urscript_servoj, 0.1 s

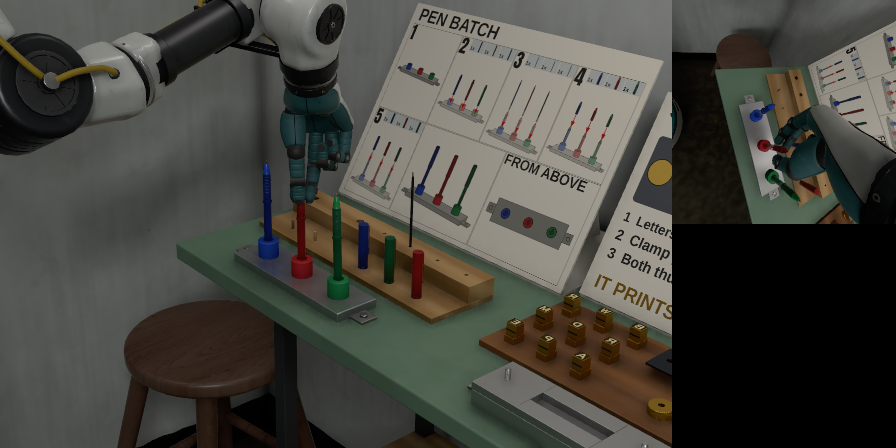R joints 21 28 81 36 -87 -29, 469 -410 122, -28 -14 -95, 85 41 -31, 13, tips 15 32 124, 24 61 126, 6 61 125, -10 40 66, -21 39 59. Torso joints 436. Base. Camera -444 -1088 579, 75 52 -40, 57 -82 0
servoj([0.3719, 0.4950, 1.4139, 0.6302, -1.5150, -0.5145])
rq_move(220)
set_thumb([0.015, 0.032, 0.124])
set_index([0.024, 0.061, 0.126])
set_middle([0.006, 0.061, 0.125])
set_ring([-0.010, 0.040, 0.066])
set_little([-0.021, 0.039, 0.059])
set_torso([0.436])
set_base([0.000, 0.000, 0.0000])

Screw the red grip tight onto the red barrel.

servoj([0.4559, 0.4899, 1.3109, 0.7393, -1.6387, -1.0753])
set_thumb([0.015, 0.033, 0.124])
set_middle([0.006, 0.060, 0.125])
set_base([0.000, 0.000, 0.0001])
